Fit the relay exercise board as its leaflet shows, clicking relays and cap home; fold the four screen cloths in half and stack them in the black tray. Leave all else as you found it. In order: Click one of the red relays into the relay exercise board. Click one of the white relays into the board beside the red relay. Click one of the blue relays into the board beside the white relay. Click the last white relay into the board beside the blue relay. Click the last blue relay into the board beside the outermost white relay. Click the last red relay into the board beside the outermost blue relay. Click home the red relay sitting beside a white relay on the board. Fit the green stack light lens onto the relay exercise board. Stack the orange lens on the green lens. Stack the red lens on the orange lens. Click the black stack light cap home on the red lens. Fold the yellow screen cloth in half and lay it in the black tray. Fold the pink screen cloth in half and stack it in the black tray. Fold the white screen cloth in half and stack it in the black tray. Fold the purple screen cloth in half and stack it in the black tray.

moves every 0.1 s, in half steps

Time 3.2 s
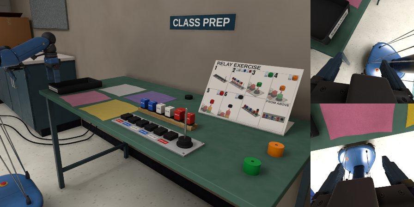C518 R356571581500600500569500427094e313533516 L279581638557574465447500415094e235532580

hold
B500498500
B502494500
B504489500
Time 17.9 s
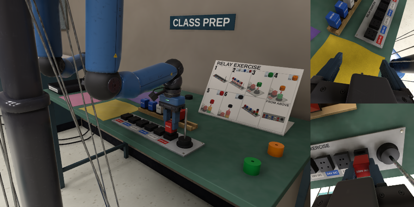C518 R517592465500600499569500428033e466532404 L443581540557574465448500414094e399532481

R502508500
R502510500
R502514500
R502516500
R502518500
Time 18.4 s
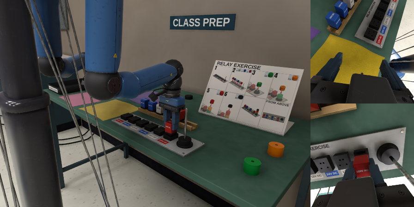C518 R517593465500600499569500428033e466532404 L442581540558574465448500414094e399532481

R502514500
R502512500
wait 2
R502516500
R502518500
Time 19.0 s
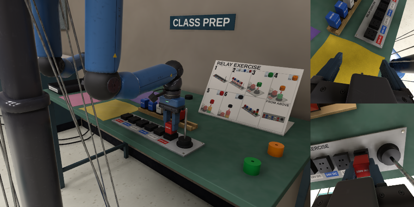C518 R517593465500600500569500428033e466532404 L442581540558574465448500414094e399532481

R502522500
R502524500
hold
hold
R502518500
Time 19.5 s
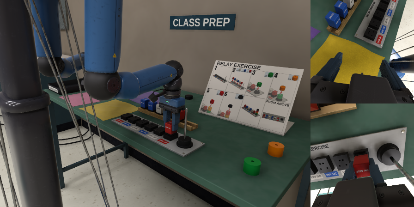C518 R517593465500600500569500428033e466532404 L442581540558574466448500414094e399532481

R500512500
R500504500
R500500500
R500494500
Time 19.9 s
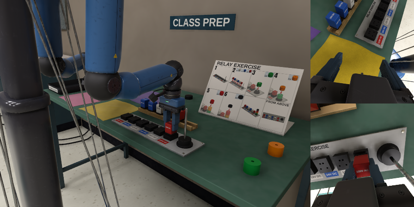C518 R517593465500600500569500428033e466532404 L443581540557574465448500414094e399532481

R500492500
hold
hold
R500496500
R500500500500500500513
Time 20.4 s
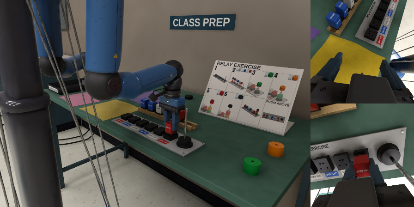C518 R517593465500600499569500428033e466532404 L443581540557574465448500414094e399532481

hold
hold
hold
hold
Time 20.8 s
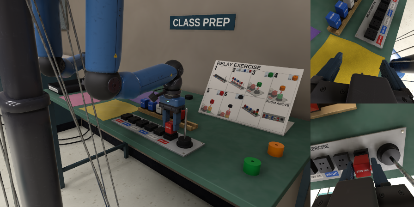C518 R517593465500600499569500428046e466532404 L443581540557574465448500414094e399532481

hold
hold
hold
R500486500
R500470500
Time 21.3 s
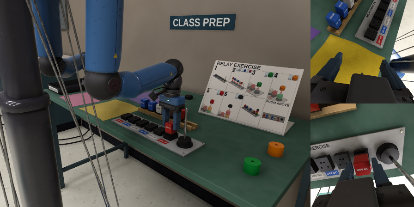C518 R517591465500600499569500428046e466532404 L443581540557574465448500414094e399532481

R500454502
R500448508
R501460527
R502480547
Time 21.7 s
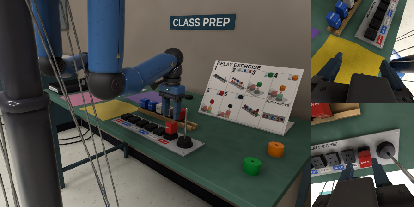C518 R517582469500600500569500428046e468532406 L443581540557574465448500414094e399532481

R504494560
R504500566
R504502568
R502500568
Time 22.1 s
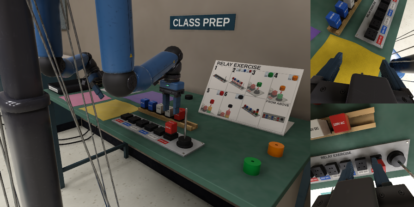C518 R518582483500600499569499428046e475533415 L443581540557574465448500414094e399532481

R502500568
R502500566
R502500566
R502502566
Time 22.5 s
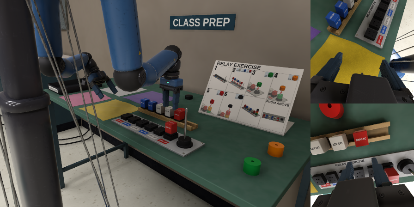C518 R519582498500600499569499428046e482532427 L443581540557574465448500414094e399532481

R504502568
R504502566
R502506560
R501514551
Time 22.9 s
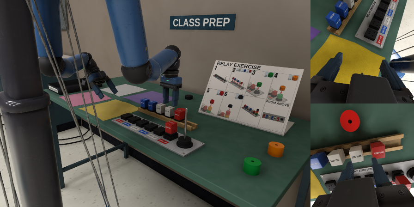C518 R520583512500600499569499428046e486529439 L443581540557574465448500414094e399532481

R501534533
R501552513
R500550500
R500534498
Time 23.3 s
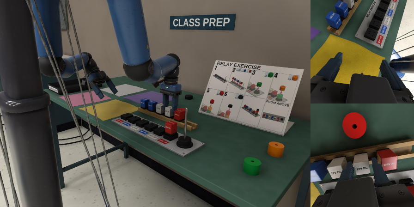C518 R520593515500600499569499428046e488527443 L443581540557574465448500414094e399532481

R500518498
hold
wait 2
R500500500500500500460
R500500500500500500460
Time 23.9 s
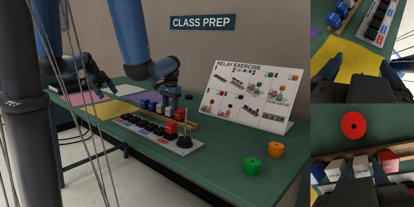C518 R520595515500600499569500428046e488527443 L443581540557574465448500414094e399532481

R500500500500500500460
hold
hold
R500498500500500500464
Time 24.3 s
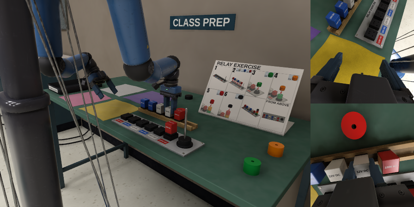C518 R520595515500600499569500428033e488527443 L443581540557574465448500414094e399532481

hold
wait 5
R500486500
R498470498
R497458495
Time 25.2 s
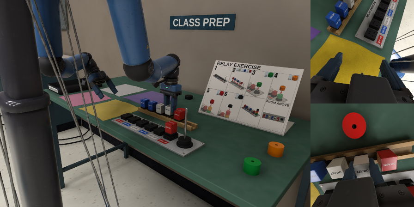C518 R520591515500600500569500428033e487528442 L443581540557574465448500414094e399532481

R496452489
R492464472
R487484454500500500500
R483496443
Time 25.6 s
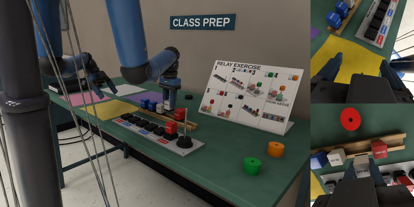C518 R518584509500600500569500428033e485530436 L443581540557574465448500414094e399532481

R480498441
R480500439
R482500439
R482500439
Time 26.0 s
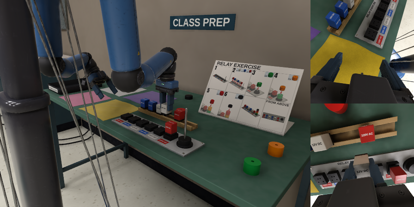C518 R514584496500600500569500428033e480532424 L443581540557574465448500414094e399532481

R480500439
R480500439
R482500441
R481504443
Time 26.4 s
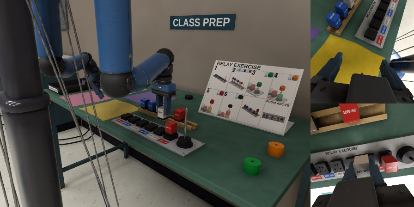C518 R510584482500600500569500428033e473533412 L443581540557574465448500414094e399532481

R484508448
R490518469
R496524489
R498516498
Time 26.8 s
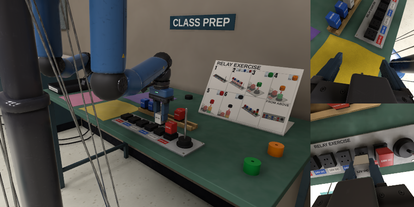C518 R507588475500600500569500428033e470532405 L443581540557574465448500414094e399532481

hold
hold
hold
hold
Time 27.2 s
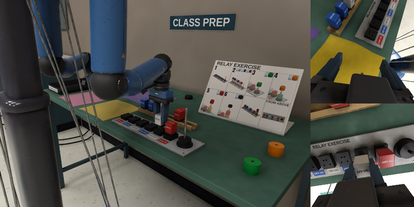C518 R507588475500600500569500428033e470532405 L443581540557574465448500414094e399532481

hold
R502504502
R502508502
R502510500
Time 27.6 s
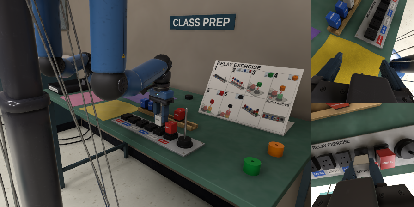C518 R508589475500600500569500428033e470532405 L443581540557574465448500414094e399532481

R500510500
R500508500
R500506500
R500510500
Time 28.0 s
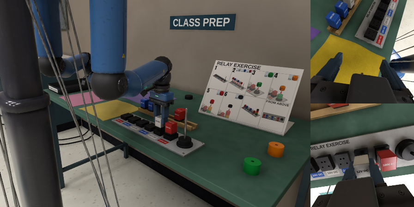C518 R508591475500600500569500428033e470532405 L443581540557574465448500414094e399532481

R500510500
R500508500
hold
hold
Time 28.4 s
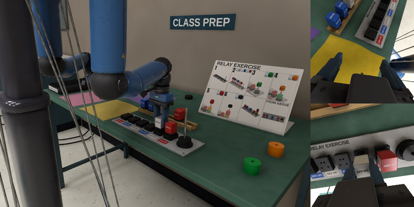C518 R508592475500600500569500428033e470532405 L443581540557574465448500414094e399532481

R500510500
R500514500
R500518500
R502520500
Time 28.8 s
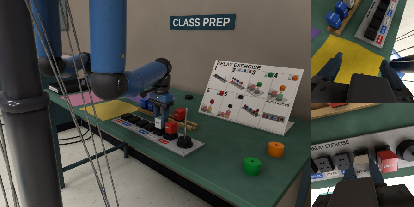C518 R507592475500600500569500428033e470532405 L442581540558574465448500414094e399532481

R502518500
R500516500
R500518500
hold
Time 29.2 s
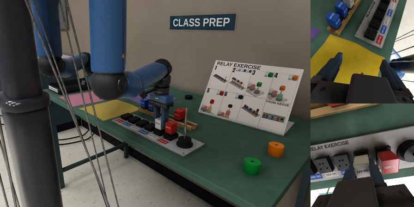C518 R508593475500600499570500428033e470532405 L442581540558574466448500414094e399532481

hold
R500510500
R500504500
R500498500
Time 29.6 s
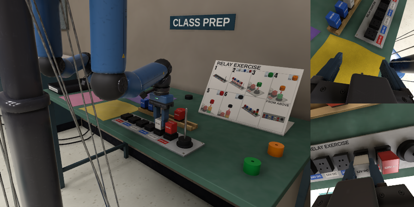C518 R508593475500600499570500428033e470532405 L443581540557574465448500414094e399532481

R500494500
hold
R500492500
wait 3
R500492500
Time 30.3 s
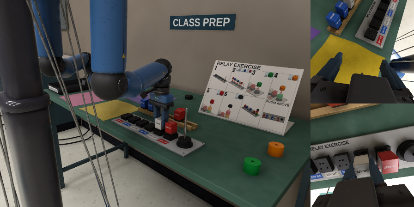C518 R508593475500600500569500428033e470532405 L443581540557574465448500414094e399532481

hold
hold
hold
R500490500
R500484500
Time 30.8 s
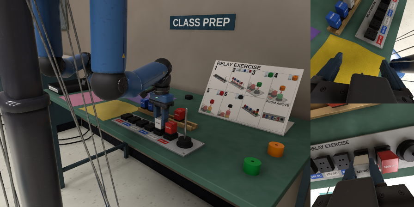C518 R508592475500600500569500428033e470532405 L443581540557574465448500414094e399532481

R500482500
R500484500
R500490500
R500494500
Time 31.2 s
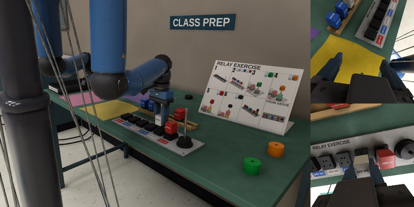C518 R508589475500600500569500428033e470532405 L443581540557574465448500414094e399532481

hold
hold
R498502498
R496506497
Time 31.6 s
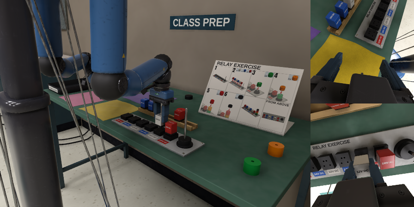C518 R508589475500600500569500428033e470532405 L443581540557574465448500414094e399532481

R498508498
R500508498
R500508500
R500508500
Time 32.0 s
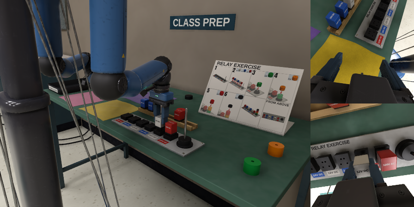C518 R507591475500600500569500428033e470532405 L443581540557574465448500414094e399532481

R498510498
R500510500
R500508500
hold
hold
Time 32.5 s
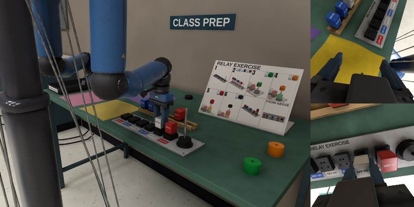C518 R507592475500600500569500428033e470532405 L443581540557574465448500414094e399532481

R500510498
R498516498
R498520500
R500524500
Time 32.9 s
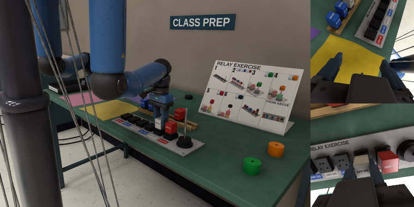C518 R507593475501600500569499428033e470532405 L443581540557574465448500414094e399532481

R500522498
R500524498
hold
hold
hold
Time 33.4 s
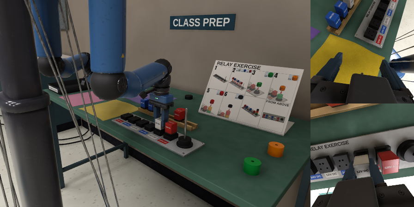C518 R508593475500600500569500428033e470532406 L442581540558574465448500414094e399532481

R498516498
R498508498
R498500498
R498492500
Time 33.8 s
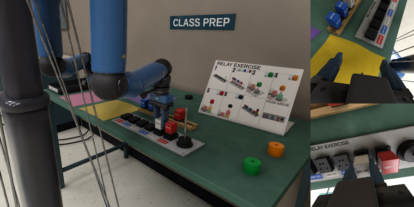C518 R508593475500600500569500428033e470532405 L443581540557574465448500414094e399532481

R498490500
hold
hold
hold
